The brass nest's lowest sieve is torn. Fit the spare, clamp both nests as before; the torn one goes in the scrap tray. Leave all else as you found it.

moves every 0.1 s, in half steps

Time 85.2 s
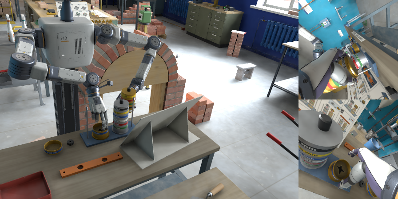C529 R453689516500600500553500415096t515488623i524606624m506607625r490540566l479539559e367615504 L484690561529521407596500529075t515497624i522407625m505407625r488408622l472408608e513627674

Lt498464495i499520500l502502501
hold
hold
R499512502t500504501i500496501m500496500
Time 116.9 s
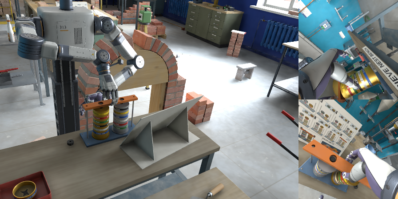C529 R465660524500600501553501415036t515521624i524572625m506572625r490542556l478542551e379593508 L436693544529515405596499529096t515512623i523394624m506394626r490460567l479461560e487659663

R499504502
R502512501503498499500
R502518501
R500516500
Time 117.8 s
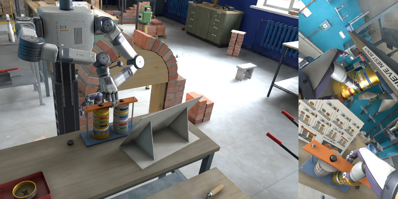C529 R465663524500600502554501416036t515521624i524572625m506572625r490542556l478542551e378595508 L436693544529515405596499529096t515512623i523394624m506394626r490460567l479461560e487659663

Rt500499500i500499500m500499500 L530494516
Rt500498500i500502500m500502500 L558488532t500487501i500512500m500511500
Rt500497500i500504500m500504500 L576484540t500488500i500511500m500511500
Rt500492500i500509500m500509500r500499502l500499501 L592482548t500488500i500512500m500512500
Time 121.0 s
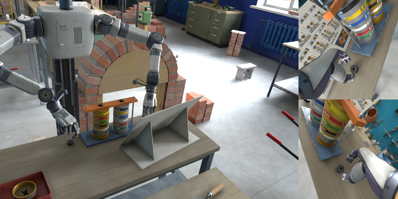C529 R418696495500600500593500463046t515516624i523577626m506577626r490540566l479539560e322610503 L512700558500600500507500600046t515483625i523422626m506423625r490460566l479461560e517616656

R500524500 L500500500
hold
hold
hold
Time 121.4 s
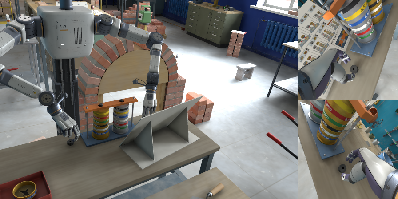C529 R418700495500600500593500463046t515516624i523577626m506577626r490540566l479539560e323613503 L512700558500600500507500600046t515483625i523422626m506423625r490460566l479461560e517616656

R500510500t500502500i500499500m500498500 L500512500t500498500i500502500m500502500
R500520500t500505500i500498500m500497499r500500499e509506500 L500522500t500495500
R500532500t500502500i500499500m500499500r499500500 L499532502t500499500i500501500m500501500
R500534500 L500534500i500501500
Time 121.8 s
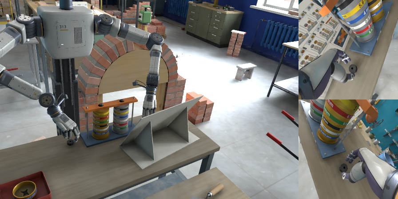C529 R418703495500600500593500463041t515519624i523575626m506575625r490540566l479539560e324614503 L512703558500600500507500600041t515480625i523424626m506425625r490460566l479461560e516617655

R500536500 L499534502
R500528500 L499530502
R500518500r501500500 L499518502
hold
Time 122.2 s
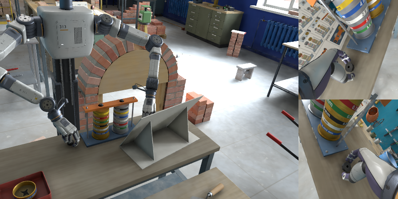C529 R418709495500600500593500463042t515519624i523575626m506576626r489540566l478539560e325617504 L512709558500600500507500600042t515482625i523425626m506424625r490460566l479461560e516620653

hold
Rt500504500i500495500m500495500 L500500500t500495500i500505500m500505500
hold
Rt500504500i500495500m500494500 Lt500495500i500506500m500505500
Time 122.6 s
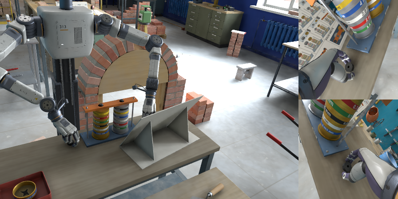C529 R418709495500600500593500463038t515520624i523573626m506573626r490540566l479539560e325617504 L512709558500600500507500600037t515480625i523427626m506427625r490460566l479461560e516620653

Rt500504500i500495500m500494500 Lt500495500i500506500m500505500
Ri500495500m500494500 Lt500495500i500506500m500505500
Rt500503500i500494500m500494500 Lt500500499i500501500m500505500
Rt500501500i500499500m500499499 Lt500496499i500503499m500501499
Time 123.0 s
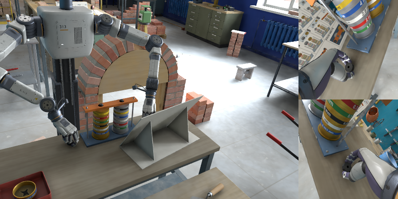C529 R418709495500600500593500463029t515523624i523567626m506567626r490540566l479539560e325617504 L512709558500600500507500600029t515477625i524432626m506433626r490460566l479461560e516620653

Rt500508499i500497499m500497498r500500499l500500499 Lt501489497i500505498m500503498r500499499l500500498
Rt501515497i499495498m500494497r500500497l500500497 Lt501485497i499507498m500504498r500500497l501500497
Rt501518495i499492497m500492497l501500497 Lm500505498
Rr500500497 Lr500500497l501499497
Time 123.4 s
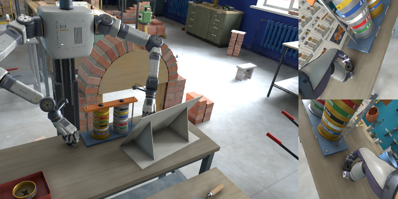C529 R418709495500600500593500463027t515525624i523566625m506566625r491540564l479539557e325617504 L512709558500600500507500600027t515475624i524433625m506433625r490460563l479461557e516620653

Rt501517496i499491498m500490497r500500497l501501498 L500502500t501488497r500500497
Rl501500498 Ll500500498
R500502500r500500497l500500498 Lr500500497l500500498
Rr500500497l500500498
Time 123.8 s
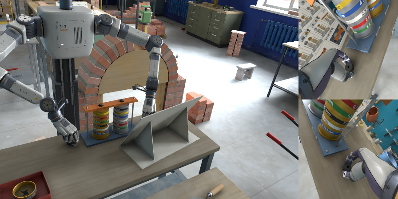C529 R418709495500600500593500463026t515525624i524565625m506566625r491540561l479540555e325617504 L512709558500600499507501600026t515475624i523433625m506433625r490460560l479460554e516620653

Lr500499497l500499498
Rt502518495r499501498l500501498
hold
R500492500 L500492500r500499499l500499498
R500476500r500501499l500501499 L500476500
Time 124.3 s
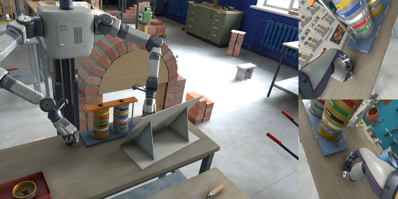C529 R418709495500600500593500463026t515525624i524566625m506566625r490541558l479541552e325617504 L512709558500600500507500600026t515475624i523433625m506433625r490459557l478459552e516620653

R501450498500488500500 L500448500500490500500
R500424500500466500500 L500420500500472500500r499499499
R499416502500452500500r500501499e520376476 L500412500500462500500
R499428502500452500500e533380482 L500426500500462500500t501487497i499508498r500499499e500486518
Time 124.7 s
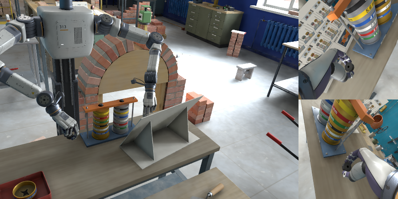C529 R418697495500600500598500479026t515525624i524566625m506566626r490542557l478542551e325604501 L512696558500600500493500600026t515475624i523433625m506433625r490458556l478458551e516616658

R499446497500460500500e527414490 L500446500502466501500t501485497i499509498m500506498e502486510
R503456495500464500500e503462499 L501454498502468501500t502484496m500507498e502488505
R504460497502464501500e483506503 L501456498500470500500t502483496i499510498
R502454501502456501500e463536507 L498448499500466500500t501486496i499509498m500506498
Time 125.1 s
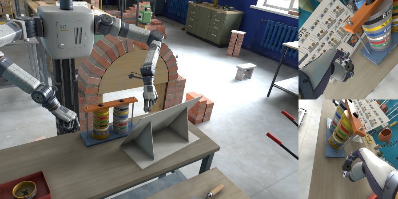C529 R418689495500600499600500501026t515525624i524566625m506566626r490542556l478542551e327594500 L512688558500600500474500597026t515474624i524433625m506433625r490457556l478458551e516613660

R496432503502438501500e465546508 L498426499500452500500t501488497i499507498m500505498
R497412501500420500500 L500406500500438500500t501487497i499508498
R500392500500406500500 L501386498500426500500t501485496m500506498
R502388501500400500500 L499384497500420500500t502483496i499509498m500507498
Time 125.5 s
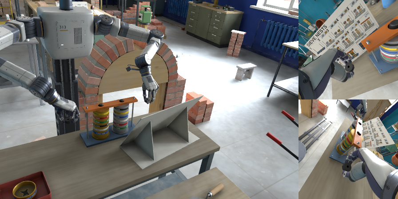C529 R418673495500600500587500549026t515525624i524566625m506566626r490542556l478542551e324600501 L512670558500600500439500579026t515475624i524433626m506433625r490457556l478458551e517612659

R505390503500398500500e567474490 L492386489502414501500
R511398505502398501500 L478398481502410501500i498510497
R523420513502398501500e609470494 L453428458502406501500e494514340
R535442519499400502500e623476501 L430464438504406502500e482494313
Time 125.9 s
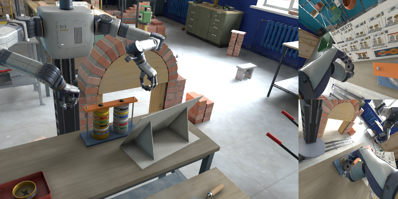C529 R420653496501600500539499592026t515525624i524566625m506566626r490542556l478542551e338595499 L508651555499600498405500533026t515474624i523433625m506433625r490457556l478458551e518613640

R549470528499406502500e630482510 L422492430504414502500e473444313
R556488531499412502500e633484518 L425502434504422500500e468402334
R560502537498414504500e632490529 L443508451504438497500e466404376
R564504541497410501500e635494542 L465520470501462498500e470438422
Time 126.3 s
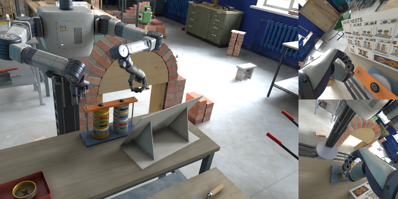C529 R429650502501600501481499598026t515525624i524566625m506566626r490542556l478542551e362592502 L495651543500600500402500482026t515474624i523433625m506434625r490457556l478458551e512600609

R559512539497420501500 L485526489e485474466
R541524526497452501500 L498520499e495492491
R519528511499482502500 Lt501488497i500507498m500504498e500496500
R502520501
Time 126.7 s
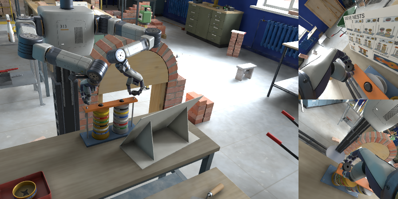C529 R438653507500600500447500585026t515525624i524566625m506566626r490542556l478542551e378593508 L493654542500600500403500475026t515475624i524433625m506433625r490457556l478458551e511596605

hold
R496500498498500499500 L496498498
hold
hold
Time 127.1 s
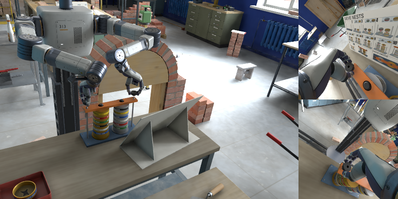C529 R437654507500600500447500585026t515525624i524566625m506566626r490542556l478542551e378594508 L493654541500600500403500476026t515475624i524433625m507433625r490457556l478458551e511596605

hold
hold
R498510499 L498508499
R500518500 L497518501e499494497
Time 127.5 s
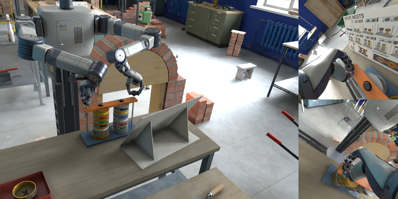C529 R437655507500600500447500585026t515525624i524566625m506566626r490542556l478542551e378594508 L493655541500600500403500476026t515475624i524433625m507433625r490457556l478458551e511596605

R500522500 L499522502e499490497
R502518501 L502518501e498486495
R500514500 L500514500e498488495
R499512502 L500512500e498490495
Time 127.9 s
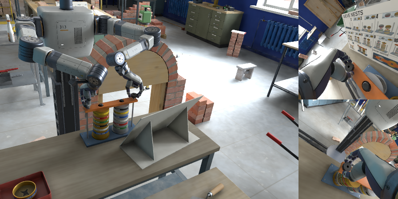C529 R438658507500600500447500585026t515525624i524566625m506566626r490542556l478542551e378596508 L493659542500600500403500476026t515475624i524433625m507433625r490457556l478458551e510594604

hold
R501504498 Lt502488497i498507498m499505499
Lt503486497i498508498
Lt503484496i498509498m499506498
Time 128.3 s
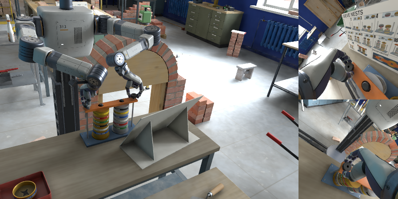C529 R438659507500600500447500585026t515525624i524566626m506566626r490542556l478542551e379596508 L493659542500600499403500476026t515475624i524433625m506433625r490457556l478458551e510593604

Rt503517495i498491497r500501499 Lt503482496i499510498m500507498
R501504498500526500500 L501504498502526501500
R501504498500572500500 L501504498502572501500t502483495e520458542
R499504497501614498500e402508460 L501504498500612500500
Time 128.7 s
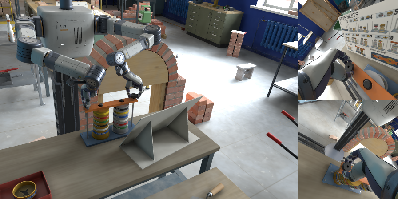C529 R438659507500600499463501593026t516525624i524566625m506566625r490543556l478542551e375597507 L493659542500600500400500493026t516474624i524433626m506434625r490457556l478458551e512591607

R499504497501632498500 L501504498500632500500
R499502497503638499500e367494464 L501504498500636500500
R499502497503638499500 L500504500500638500500
R499502497501630498500e382472482 L498504499499630502500
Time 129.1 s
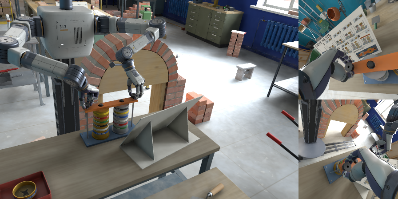C529 R438659507499600499546501589026t516525624i523566625m506566625r490543556l478542551e352596500 L493659542500600501430499571026t516474624i524433626m506434625r490457556l478458551e518587627

R499502497501614498500 L498504499499614502500
R499502497501602498500e436450499 L498504499499602502500
R498502499501586498500 L498504499499586502500
R498502499501570498500e481426507 L498504499499570502500
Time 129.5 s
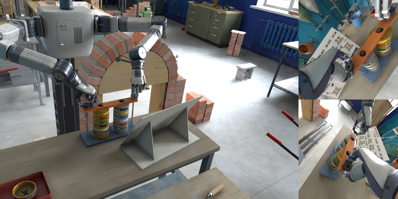C529 R438659507499600499592501539026t516525624i523566625m506566625r490543556l478542551e339588499 L493659542500600501491499600026t516474624i524433626m506434625r490457556l478458551e520585639

R498502499501558498500 L500504500499558502500
R498502499500554500500e517416515 L500504500500554500500
R497502501500552500500 L500504500500554500500
R497504501500554500500t501518495i499491498m500492497e518448513 L498504499500554500500e502508490
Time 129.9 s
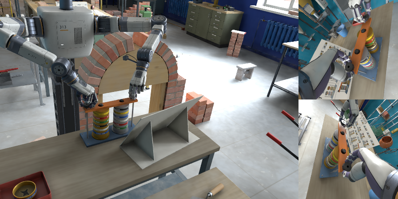C529 R438659507500600500600500504026t516525624i523566625m506566625r490543556l478542551e341573502 L493659541500600500527500596026t516474624i524433626m506434625r490457556l478458551e520585640

R497504501502556501500 L498504499500556500500
R497504501502558501500 L498504499500558500500
R498502499500558500500 L497504501500560500500
R500504500500562500500 L497504501502562501500t500483495i498510497m500505498
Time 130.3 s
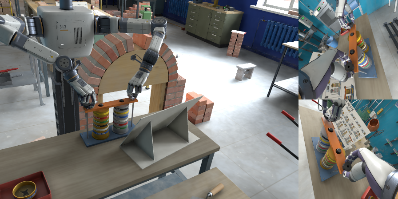C529 R438659507500600500595500468026t514526624i524566625m507567626r490543556l478542551e342572502 L493659541500600500560500580026t517474624i524433626m506434625r490457556l478458551e520589637

R500504500500580500500 L499504502502580501500e495526449
R500504500500604500500 L500504500502604501500
R500504500499622502500e586514505 L500504500502622501500e480520398
R500504500499630502500t503517496m499490497 L500504500502632501500
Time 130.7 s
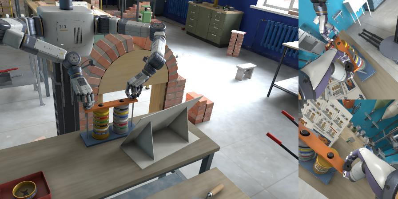C529 R438659507501600501559500419026t515526624i524566625m507567625r490543556l478542551e350577501 L493659541500600500595500532026t516474624i523433625m506434625r490457556l478458551e518594625

R500504500499634502500e616516521 L500504500502636501500e459508377
R500502500501636503500 L500504500502636501500
R500502500501636503500e604534529 L500504500502636501500e451498393
R499504502501634503500t503516496i499492498m500493498 L500504500501634498500t501485496i499509497
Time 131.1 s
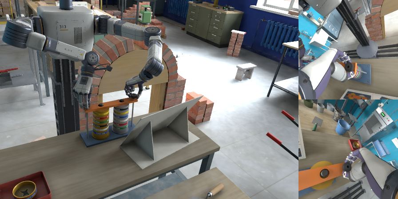C529 R437659507501600500476500403026t515525624i524565625m506565625r490543556l478542551e370581506 L493659541500600499585500448026t515474624i523433625m506434625r490457556l478458551e510595603

R501504503501600503500t501508498i499497499m500497499 L500502500503602499500t500493498i500504499m500502499
R501504503501552503500t500499500i500501500m500501500 L500502500503552499500t500501500i500499500m500499500
R501502503502514501500t500497500i500503500m500502500 Lt500502500i500497500m500497500
R501502503502500501500t501496500i500505500m500504500 L500502500500498500500t500504500i500495500m500495500
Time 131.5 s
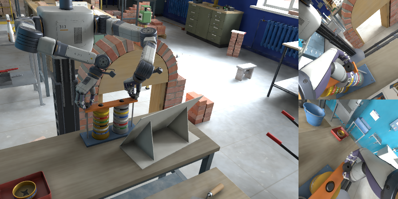C529 R437659507500600499437500423029t514523624i524566625m506567626r490543556l478542551e378585508 L493659541500600500554500416029t516476624i524432625m506433625r490457556l478458551e505595596

R501502503502496501500t501494500i500508500m500508500r500499502l500499502 Lt500505500i500494500m500493500r500502502l500501501
R500502500500494500500t500497500i500507500m500508500r500498506l500499503 L501500498500494500500r500502506l501502505
R500500500500462500500t500499500i500504500m500504500r500499505l500499503e483480494 L500500500500464500500i500498500r500500505l500501504e510498516
R499498497500418500500i500501500r500499503l501499505 L500500500500418500500r500500503l501501506
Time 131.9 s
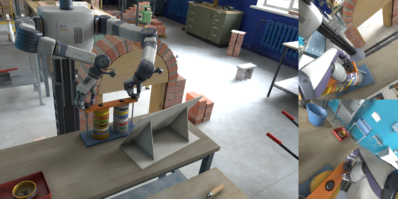C529 R438660507500600500439500421042t515518624i524575625m506575626r490541560l478541554e377585508 L493659541500600500557500418040t516481624i524426625m506426625r490459560l478460554e506595597

R498498499500382500500r500500502e427458477 L501500503500382500500r500500502e541502577
R499498502500368500500i500499500r500500502l501499504 L501498503500368500500t499500500r500500502l501501504
R500498504500366500500r500500502l500500502e397472474 L500496500500364500500r500500502l500500502e551494612
R499498502500366500500r500500502l500500501 L500496500499364502500r500500502
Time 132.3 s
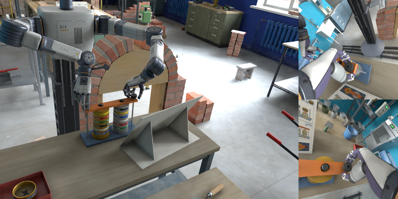C529 R438659507500600500520500402041t515519624i524574625m506575626r490541563l479539559e361578503 L493660541501600501599499488041t515481624i524426625m506425625r490459563l479461559e514595613

R497498501500370500500r500500502l500500501e390484484 L500496500499368502500r500500502e535482618
R498500499501370498500 L500498500497370501500
R500496500501388498500r500500502e428480499 L498496499497388501500r500501501
R499498497502416496500r500499501e463474504 L497496501497416501500r500501501
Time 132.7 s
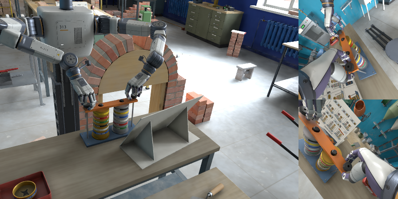C529 R437659507499600500585501448041t515519624i524574625m506575626r490541565l479539560e344575501 L493659541500600501576499565041t515481624i524426625m506425625r490459565l479461559e519592633

R501498498501438498500e489462508 L498498499497438501500e501466536
R502500496501446498500 L500500500498446499500
R501498498501448498500 L502502501500448500500
R501498498500450500500e490510498 L500500500500448500500
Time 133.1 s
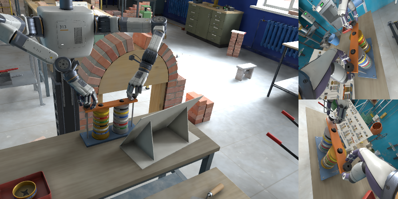C529 R437659507500600500599500484041t515519624i524574625m506575626r490540566l479539560e343569503 L493659541500600501546499589041t515481624i524426625m506425625r490460566l479461559e520585638

R501498498500450500500e476554486 L500498500500448500500
R501500498500446500500 L498498499500446500500e498484504
R499500497501446498500e476580484 L498500499500446500500
R500500500501446498500 L498502499500446500500
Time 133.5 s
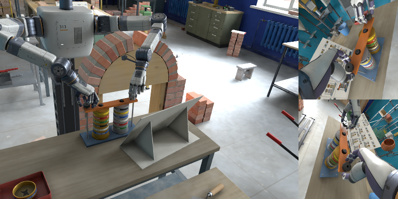C529 R438659507500600500598500518041t515519624i524574625m506575626r490540566l479539560e339580500 L492659541500600501513499599041t515481624i524426625m506425625r490460566l479461559e519582639

R499502502500440500500 L502502501500440500500
R500500500500426500500 L502498501500428500500
R500500500500416500500e541552497 L501498498500416500500
R500500500500402500500 L499498497500404500500
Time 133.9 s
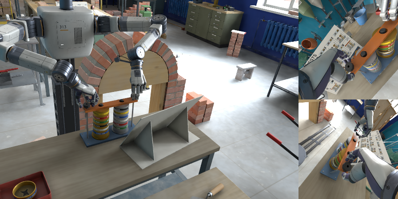C529 R437659507500600500581500559041t515519624i524574625m506575626r490540566l479539560e341592499 L493659542499600501469499595041t515481624i524426625m506425625r490460566l479461559e519584636

R501500498498386499500e593530509 L500500496500386500500e487502414
R501502498500372500500 L501500498501372498500
R503500499500368500500e629512526 L501498498501366498500e469502379
R502500501499366502500 L500500500501366498500
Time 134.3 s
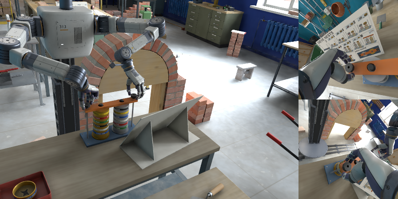C529 R437659507501600500527500596041t515519624i524574625m506575626r490540566l479539560e360598502 L493659541499600500416499555041t515481624i524426625m506425625r490460566l479461559e516585619

R502498501497366501500e622494542 L500500500503366499500e455516388
R502498501497390501500t500504500i500495500m500494500 L499500502503392499500t500496500i500505500m500504500
R500498500497438501500 L497500501503438499500
R498500499496476503500t500504501i500495500m500494500 L496500503502476501500t500496500i500505500m500504500
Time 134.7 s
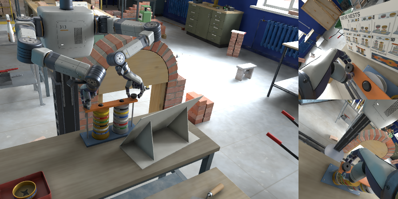C529 R438658507501600501449500586034t515522624i524570625m506571626r490540566l479539560e378597508 L493659541500600499402500478034t515478624i524429625m506428625r490460566l479461559e510588603

Rt500503501i500495500m500494500 L497500501502494501500t500497500i500505500m500504500
R500500500499498502500t500504500i500495500m500494500 Lt500497500i500504500m500504500
Rt500501500i500494500m500497500 Lt500497500i500499500m500504500
Rt500506498i499498499m500498498 Lt500501501i500499500m500501501
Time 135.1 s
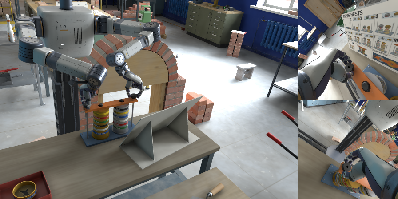C529 R437658507500600501447500585028t515523625i524567626m506566626r490540566l479539560e378597508 L493658541500600500403500476029t515476624i524432626m506432625r490460566l479461559e509588603

Rt501513497i499495498m500495497r500501498l500500498 Lt501495499i499504499m500501499
Rt501519495i498492497m500492496r500500497 Lt501489497i499508498m500504498r500500497l500500497
Rt501513497i499494498m500493498l501500497 Lt501493498i500505499m500503499l501500497
Rr500500497 Lt501492498i500505499m500503499r500500497
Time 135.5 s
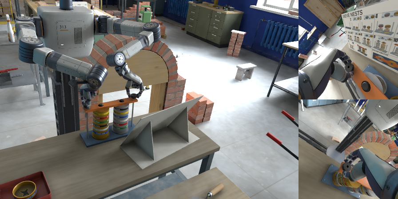C529 R438659507500600500447500585026t515526624i524567625m506566625r491540563l479539557e379597508 L493659541500600500403500476027t515475624i524433625m506433625r490460564l479461557e509588603

R500500500500526500500r500500497l501501498 L500500500500526500500t501490498i499506499m500504499r500500497l501499498
R500500500498572499500l500500498e444500474 L500500500500572500500l500500498e523482546
R500500500500614500500i499493498r500500497l500500498 L500500500500612500500t501489498i499507499m500505499r500500497l500500498
R498500499500632500500l500500498e380496459 L500500500500630500500m500504499r500500497l500500498e541480606
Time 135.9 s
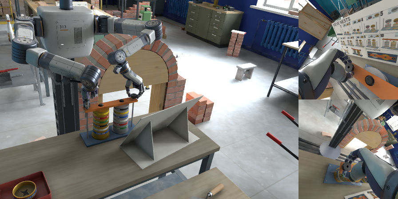C529 R438659507500600499483501598026t515525624i524567625m506566625r491540560l479540555e370597504 L493659541500600501401500514027t515475624i524433625m506433625r491460560l479460555e513586610

R499500497501636498500t501514496i499492498m500492497r499501497l500501498 L500500500499634502500t501487497i499508498m500505498l500499498
R501500498501636498500t502516496l500501498e369480473 L500500500499634502500t501485496r499499498l500499498e532492624
R501500498501628498500t502517496i498491498m500491497l500501498 L500500500497626501500t501484496i499509498m500506498l500499498
R498500499501610498500r500501499 L500500500497612501500r500499498e511486580
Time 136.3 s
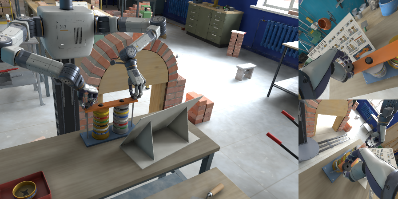C529 R438659507499600500564501577026t515526624i524566625m506566625r490541557l478541552e347594499 L493659541500600501446499584026t516475624i524433626m506434624r490459558l479459552e519584631

R498500499501598498500l500501499 L500500500499598502500t500484496r500499499l500499499
R498500499501584498500e459442503 L500500500499584502500e499474530
R500500500501570498500r500501499e481428507 L500500500499570502500
R500500500498558499500 L500500500499558502500i498510497r500498499
